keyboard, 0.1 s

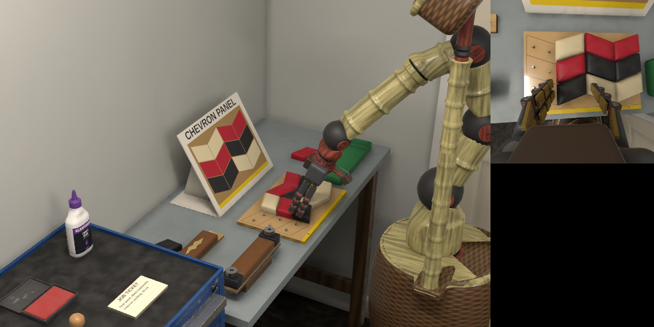R 170 1205 1930, -29 92 26, 47 -10 87, 81. Camera 1268, 0 49 87, 100 0 0

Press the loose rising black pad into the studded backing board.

> d3 r1 w12 k1
